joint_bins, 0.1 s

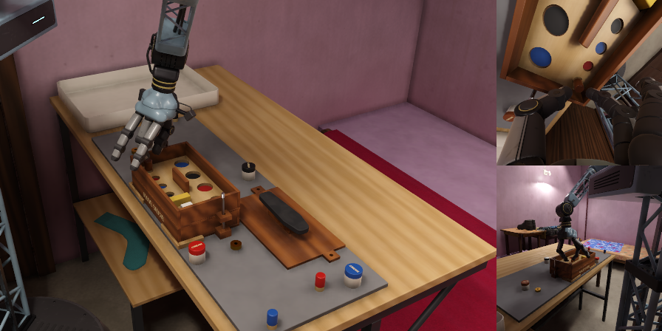R joints 5 75 44 124 94 -46 33, 380 250 140, -20 -11 -97, -28 -95 16, 24, tips 0 -25 176, 30 110 168, 0 22 178, -30 110 168. Torso joints 789. Camera 889 -1025 891, -16 85 -51, 98 20 2

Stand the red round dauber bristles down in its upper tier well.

133 125 129 128 133 127 120 41 128 128 128 128 131 126 128 128 128 128 129 127 128
